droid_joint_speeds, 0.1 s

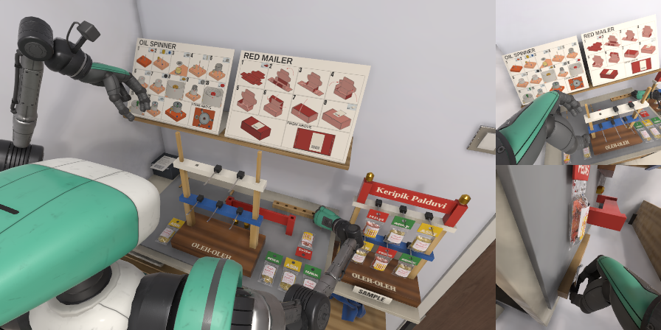R joints 32 36 14 51 88 -61 -149, 624 -517 43, 86 -21 -47, 24 97 0, 5, tips 15 32 124, 16 59 126, 7 44 64, -10 41 57, -22 41 51. L joints 109 28 -36 96 84 -113 67, 395 65 570, -4 -40 -91, -99 12 -1, 43, tips 15 -18 125, 24 -76 126, 7 -76 126, -10 -40 66, -21 -39 59. Torso joints 290. Base. Camera -159 -274 841, 80 8 -59, 12 -99 3

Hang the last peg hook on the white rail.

[-0.04, 0.07, 0.00, 0.25, -0.05, -0.03, 0.26, 1.00, 0.000, 0.000, 0.000, 0.000, 0.000, 0.000, 0.001, 0.011, -0.005, -0.009, 0.008, -0.007, 0.000, 0.000, 0.000, 0.00, 0.00, 0.00, 0.00, 0.00, 0.00, 0.00, 0.55, 0.000, 0.000, 0.000, 0.000, 0.000, 0.000, 0.000, 0.000, 0.000, 0.000, 0.000, 0.000, 0.000, 0.000, 0.000, 0.000, 0.000, 0.000, 0.00]
